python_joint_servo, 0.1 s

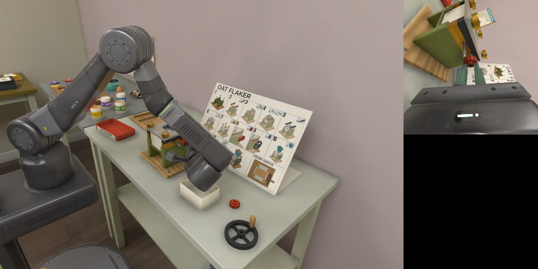R joints 53 59 72 68 103 148, 470 -258 976, 48 87 -13, 26 0 97, 16. Torso joints 477. Base. Camera -20 -872 1431, 59 66 -47, 76 -65 2
arm.servo_j([0.933, 1.022, 1.259, 1.182, 1.802, 2.586])
arm.gripper.move(0.016)
torso.move(0.477)
base.move(0.000, 0.000, 0.000)

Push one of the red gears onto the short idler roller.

arm.servo_j([0.932, 1.020, 1.263, 1.182, 1.800, 2.584])
arm.gripper.move(0.000)
